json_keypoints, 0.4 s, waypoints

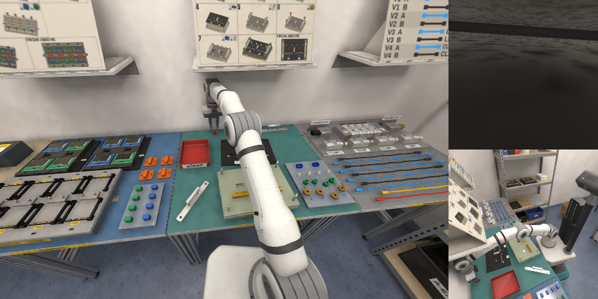R 730 256 56, 0 0 -100, 31 -95 0, 28. Base. Camera 7 155 549, 73 4 -68, 6 -100 0
{"arm": {"points": [730.6, 256.2, 176.4, 722.8, 279.1, 56.4, 737.8, 233.6, 56.3]}, "base": [0.0, 0.0, 0.000]}

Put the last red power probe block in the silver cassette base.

{"arm": {"points": [730.4, 256.2, 154.2, 725.0, 279.8, 34.2, 735.6, 233.1, 34.1]}}
